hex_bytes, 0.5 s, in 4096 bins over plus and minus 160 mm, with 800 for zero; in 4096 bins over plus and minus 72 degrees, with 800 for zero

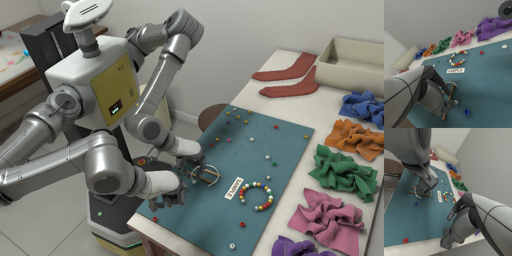R -130 647 464, 0 100 0, 92 0 39, 9, tips 17 33 122, 18 69 124, 7 47 80, -11 44 72. L -75 729 628, 0 100 0, -99 0 -16, 4, tips 16 -36 134, 17 -65 135, 7 -47 80, -11 -43 71. Camera 786, -7 65 76, 99 11 0

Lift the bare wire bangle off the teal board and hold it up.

800800800800800800E8D8008008008008008008008008008008008007EF8118E98068057EEEB5800800800800800800800800800800800800
